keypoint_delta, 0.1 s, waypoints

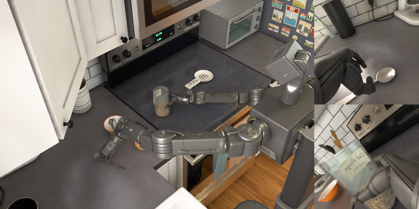R -29 1222 1332, -87 18 -47, -47 -1 88, 76, tips 13 -6 104, 18 84 105, 4 82 107, -10 82 103, -23 89 85. L -307 1250 1005, -33 93 19, 57 3 82, 14, tips 14 -21 91, 14 -58 92, 5 -36 63, -8 -34 56, -18 -33 50. Camera 1293, -3 68 73, 100 4 0

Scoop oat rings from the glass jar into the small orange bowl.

R500500500494500514508500487t500545498i499479502m500471496r501496500l500500500 L492504507514508483519507491t500499500i500501500m499500500r500500500l500500500
